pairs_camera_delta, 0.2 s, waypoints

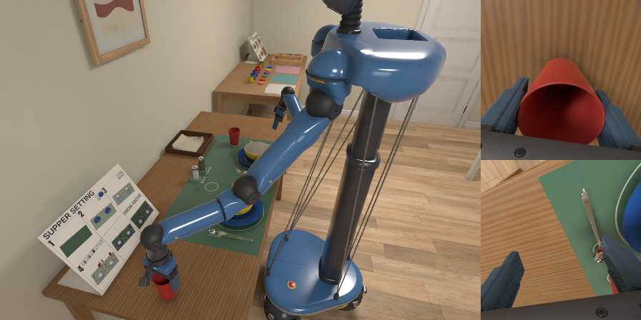R 235 -230 1789, -18 71 68, -45 55 -70, 92. L -255 412 960, 0 83 56, -91 -23 35, 74. Base. Camera 1719, -1 -83 -56

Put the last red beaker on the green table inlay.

R: position x=+1 y=+0 z=+1 rotation rx=-0.1 ry=-0.1 rz=-0.2 | L: position x=+2 y=-28 z=+13 rotation rx=-0.2 ry=+0.5 rz=+0.1 grip=-4 | base forward=+1 left=+0 turn_left=+0.0
